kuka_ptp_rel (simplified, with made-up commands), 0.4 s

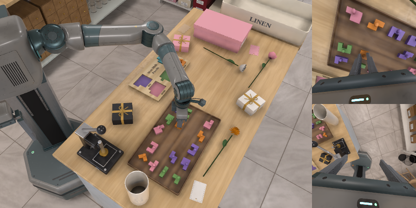R joints 119 15 -85 93 -61 100 -99, 520 1 402, 0 0 -100, 0 -100 0, 128. L joints 53 79 -57 89 83 -86 69, 509 641 37, 0 0 -100, 87 -49 0, 20. Torso joints 765. Base. Camera 1048 244 1142, -51 25 -82, 45 89 0

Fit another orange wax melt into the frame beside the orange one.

L: PTP_REL {A1 -0.10, A2 -0.18, A3 0.00, A4 -0.16, A5 -0.02, A6 0.01, A7 -0.01}
L: GRIP(7.7)
